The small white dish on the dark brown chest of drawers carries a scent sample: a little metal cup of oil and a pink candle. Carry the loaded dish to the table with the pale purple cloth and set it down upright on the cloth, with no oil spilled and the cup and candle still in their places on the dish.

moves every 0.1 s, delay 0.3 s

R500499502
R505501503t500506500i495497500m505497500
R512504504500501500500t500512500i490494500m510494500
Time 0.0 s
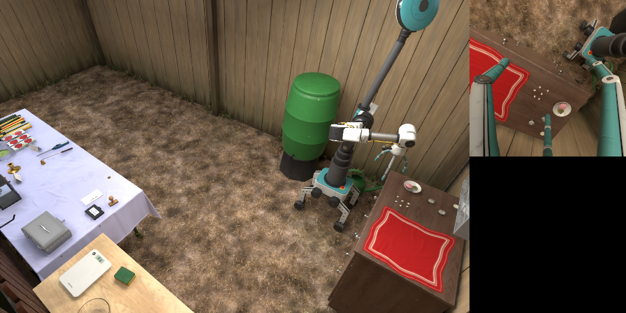C542 R738802558500600500561500580175t500404700i583548700m417548700e652743577

R527510507500502500500t500512500i490494500m510494500
R542517509500503500500t500511500i491495500m509495500
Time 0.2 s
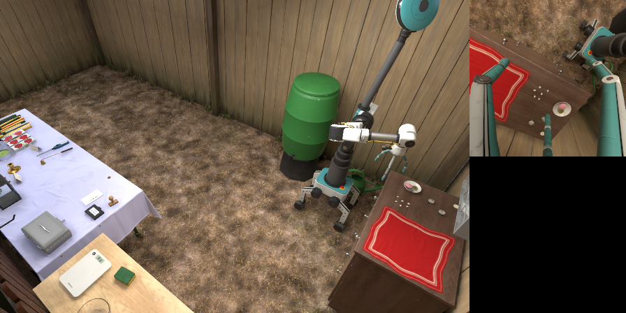C542 R738802558500600500561500580175t500404700i583548700m417548700e652743577

R555523512500504500500t500511500i490495500m510495500
R562527514500505500500t500506500i496498500m504498500
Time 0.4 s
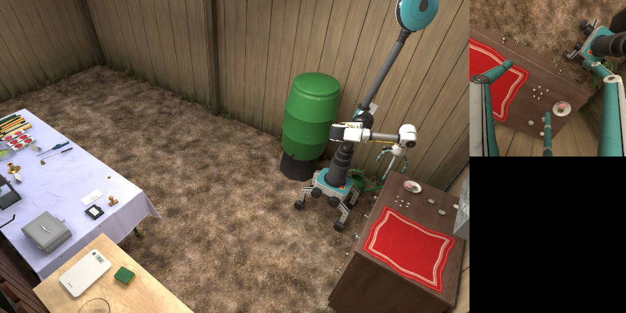C542 R740803559500600500561500579160t500414700i575543700m425543700e653742577

R566529515499505499500t500511501i485491502m515491502
R567529516499505499500t500502500i499499500m501499500
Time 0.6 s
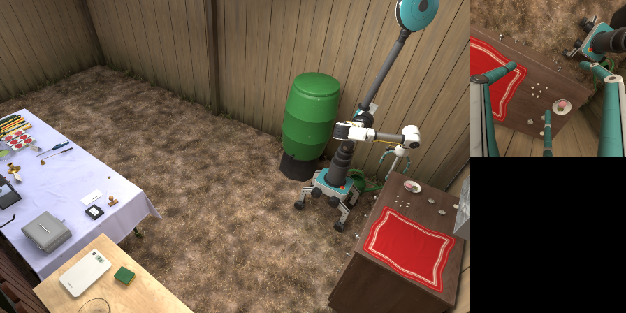C542 R747806560499600500562500578147t500421700i569540700m431540700e658738575

R568530515500505498500i501500499m499500499
R568530515500505498500t500515500i483490500m517490500e573484488
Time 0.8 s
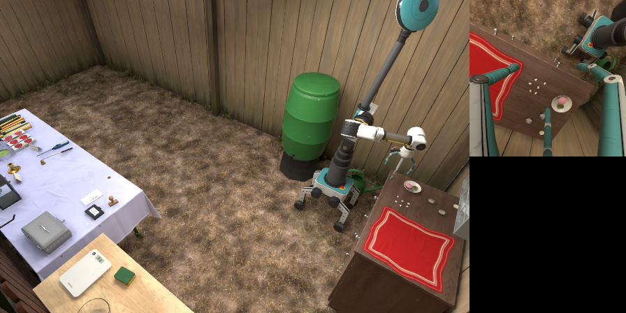C542 R757810562499600500564501577137t500426700i565538700m435538700e667732573

R567531515500505498500t500500499i500500499m500500499e571501481
R566532515500505498500t500507500i490494500m510494500e568516475
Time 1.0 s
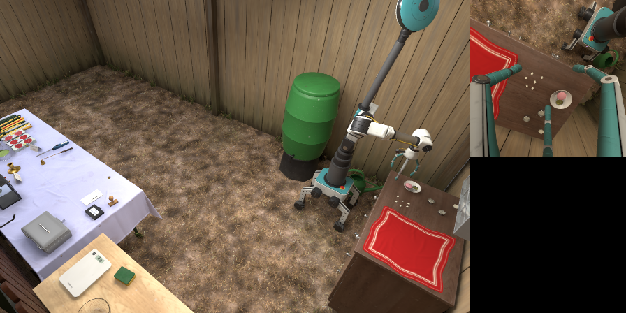C542 R767815564498600500566501575127t500429700i560535701m440535701e678726571

R564536514500505499500t500491500i510506499m490506499e565528471
R560541513500505499500e563534473
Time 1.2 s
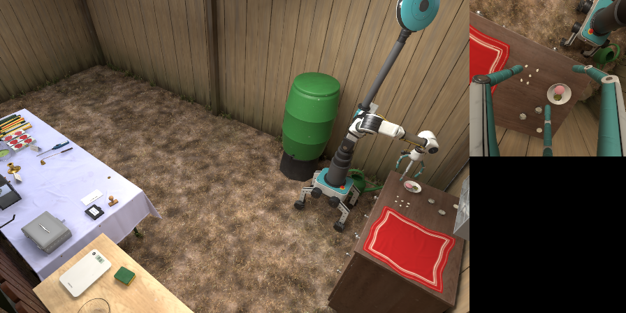C542 R778820566499600500568501573108t500438700i552530701m448530701e691722570

R550546512500505499500t500494499e554540474
R538548510500505498500e542541477
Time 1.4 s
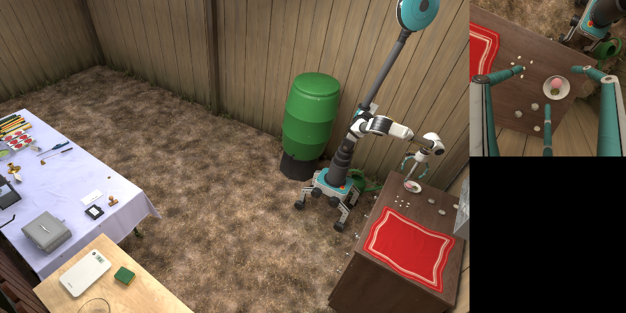C542 R789825568499600500570501571111t500436700i553530700m447530700e703722566

R524544507500504498500e530533483
R513535504500504499500e519523489
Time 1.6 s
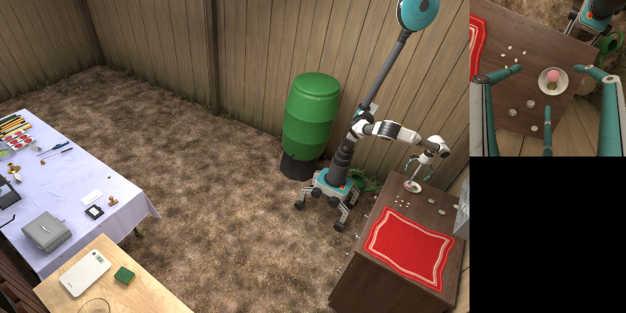C542 R799832570499600500572501569127t500429700i560535700m440535700e714727562

R505522503
R502512502
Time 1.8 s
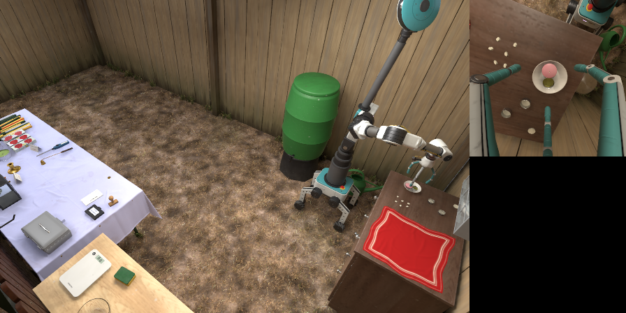C542 R805840571499600500574501567129t500429699i561535700m439535700e722733558

R500504501
hold
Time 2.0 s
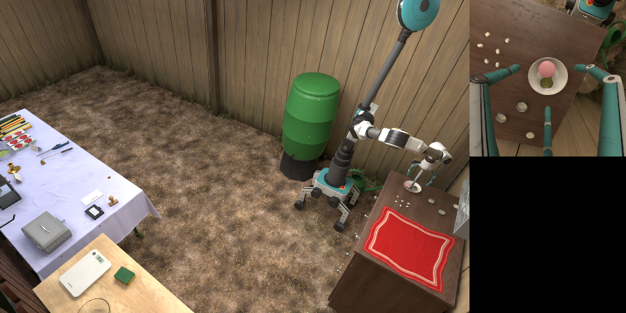C542 R807846571499600500575500566129t500429699i561535700m439535700e726737556

hold
hold
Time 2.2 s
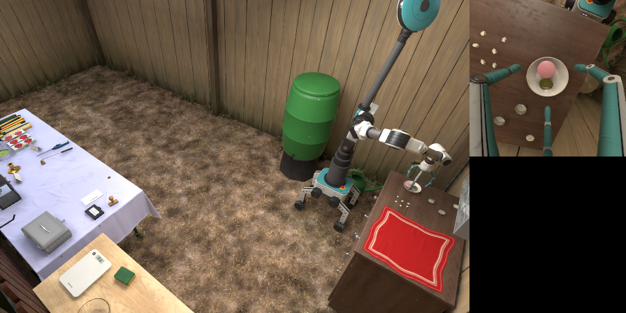C542 R807848571499600500576500565129t500429699i561535700m439535700e727738556

hold
R500498502
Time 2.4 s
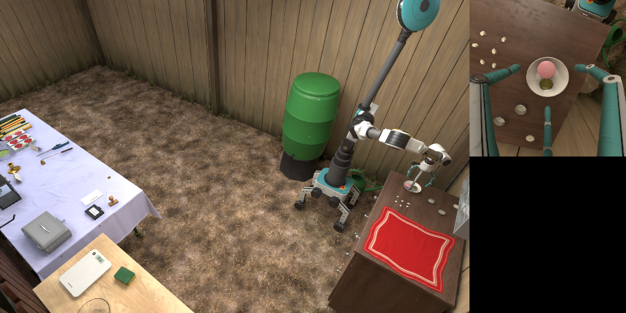C542 R807848571499600500576500565129t500429699i561535700m439535700e727738556

R500497503
hold
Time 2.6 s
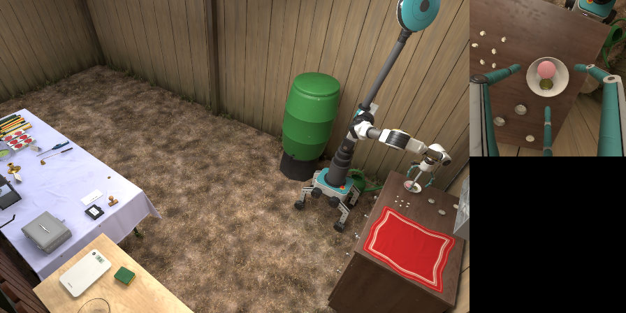C542 R807848571500600500576500565129t500429699i561535700m439535700e727738556

hold
hold
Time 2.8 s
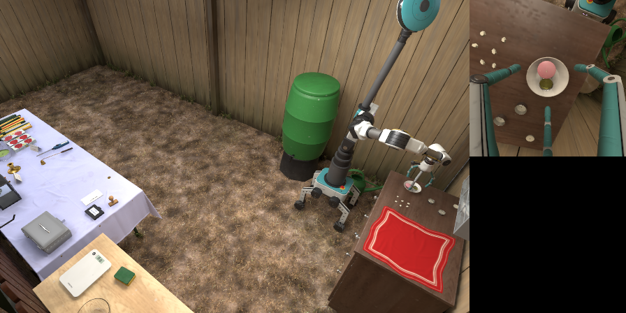C542 R807848571500600500576500565129t500429699i561535700m439535700e727738556

R499500501t500502501
R499505501
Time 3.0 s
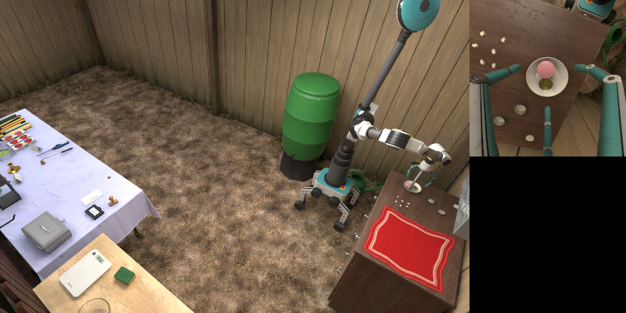C542 R807848572500600500576500565129t500429699i561535700m439535700e727738556

R499511501t500506500i494497500m506497500
R499518501500500499500t500501500i499499500m501499500
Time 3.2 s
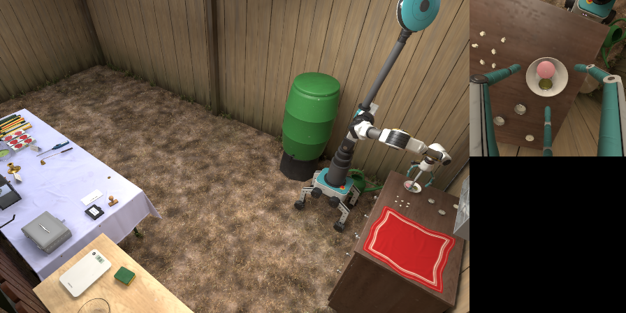C542 R807848572500600500576500565129t500429699i561535700m439535700e727738556

R499522501t500501500i498499500m502499500
R499519501
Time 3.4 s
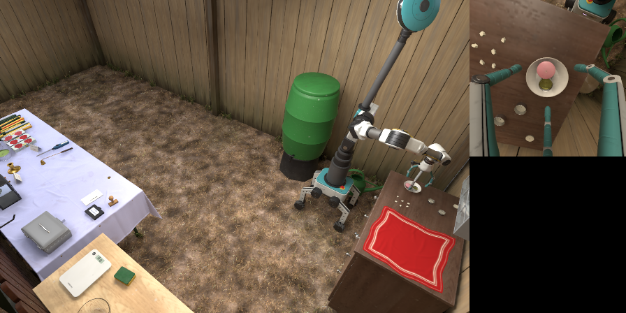C542 R807849572500600500576500565127t500431700i561535700m439535700e727738556

R499514501
R500508501
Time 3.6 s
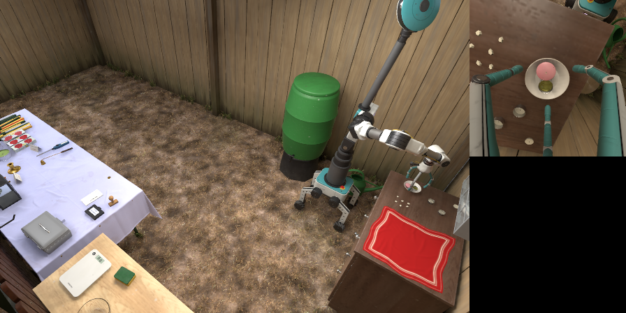C542 R807852572500600500576500565122t500433700i558534700m442534700e728739556

hold
hold
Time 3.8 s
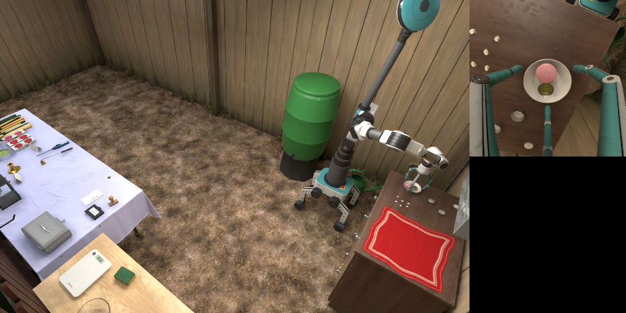C542 R807855571500600500576500565121t500433700i558534700m442534700e729740555

Rt500502500i498499500m502499500
Rt500507500i493496500m507496500
